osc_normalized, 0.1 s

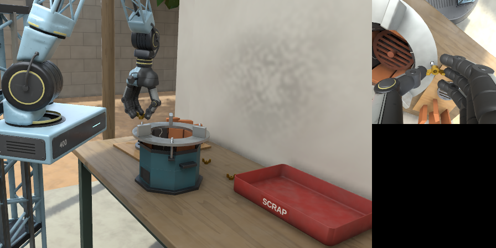R 246 394 247, -4 1 -100, -97 24 4, 33, tips 0 -26 175, 30 20 176, 0 30 179, -30 20 176. Base. Camera 679 -915 576, -19 95 -26, 98 21 5

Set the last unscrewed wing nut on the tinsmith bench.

[-0.088, 0.061, -0.037, 0.000, 0.000, 0.000, 0.76, 0.000, -0.006, 0.000, 0.000, 0.000, 0.000, 0.000, 0.000, 0.000, 0.000, 0.007, 0.003, 0.000, 0.000, 0.000]
